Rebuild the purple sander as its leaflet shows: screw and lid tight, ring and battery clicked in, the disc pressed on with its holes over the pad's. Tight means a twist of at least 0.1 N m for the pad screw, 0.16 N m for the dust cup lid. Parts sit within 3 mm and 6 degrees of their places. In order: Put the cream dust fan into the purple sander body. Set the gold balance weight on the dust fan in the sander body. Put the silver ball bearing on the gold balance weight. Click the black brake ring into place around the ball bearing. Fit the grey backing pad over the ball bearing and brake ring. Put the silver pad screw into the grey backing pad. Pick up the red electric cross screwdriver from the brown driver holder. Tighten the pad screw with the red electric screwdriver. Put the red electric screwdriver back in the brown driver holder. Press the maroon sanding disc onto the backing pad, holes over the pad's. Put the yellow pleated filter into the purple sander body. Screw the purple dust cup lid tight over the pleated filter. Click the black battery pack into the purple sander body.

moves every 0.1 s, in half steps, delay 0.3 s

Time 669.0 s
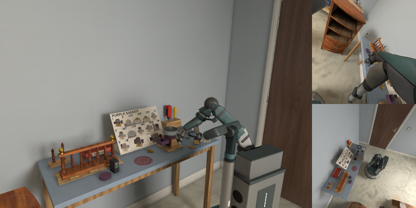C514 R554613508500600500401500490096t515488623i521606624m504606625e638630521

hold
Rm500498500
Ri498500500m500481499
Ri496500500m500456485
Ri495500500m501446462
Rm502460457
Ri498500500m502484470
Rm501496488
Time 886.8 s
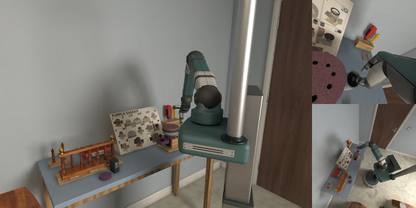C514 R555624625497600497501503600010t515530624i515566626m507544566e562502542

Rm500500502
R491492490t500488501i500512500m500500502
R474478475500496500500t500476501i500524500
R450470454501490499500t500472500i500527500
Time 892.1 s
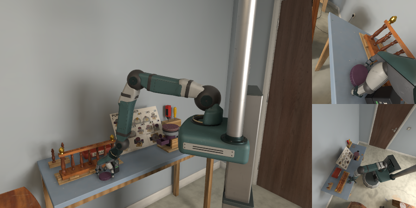C514 R434665507502600508402500521048t515503624i515589625m507544574e484527494

Rt500503500i500497500
Rt500509500i501492500m500500498
Rt500514500i501487500m500500497
Rm500500497
Rt501514499i501486499m500500497
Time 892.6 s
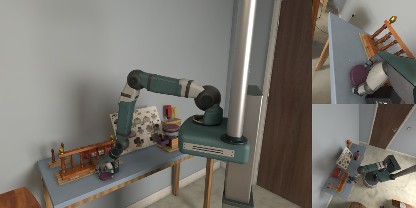C514 R434665507502600508402500521044t515505624i515585625m507544574e484527494

Rm500500497
Rm500500497
hold
Rm500500497
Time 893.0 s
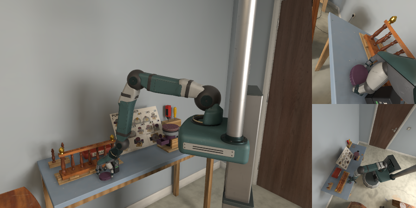C514 R434665507502600508402500521042t515507624i515585626m507544570e484527494

R500496500
R500488500t501515500m500500497
R500468500
R501438501
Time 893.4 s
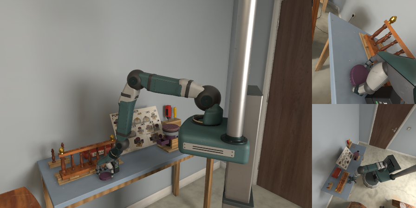C514 R434665507502600508402500521042t515507624i515584625m507544566e484527494

R503412500m500501498
R501392499
R500384500
R500382500
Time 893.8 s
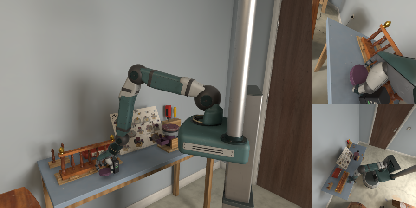C514 R434655507502600508402500521042t515507624i515584625m507544564e486520493

R500382500
R500382500
R500382500
R500382500
